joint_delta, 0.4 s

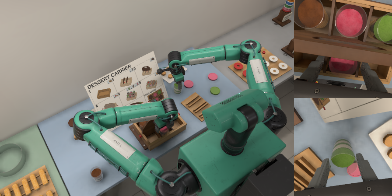R joints 93 36 -100 95 -91 89 -16, 607 -197 74, -4 -14 -99, 97 -25 -1, 53. L joints 98 24 -104 128 -99 78 -74, 408 36 81, 14 -1 -99, 0 -100 1, 74. Torso joints 563. Base. Camera -158 456 1280, 52 -30 -80, -53 -84 -3

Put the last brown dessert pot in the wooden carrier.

R566501524506556556479495 L534563523537542515466500 B500500500
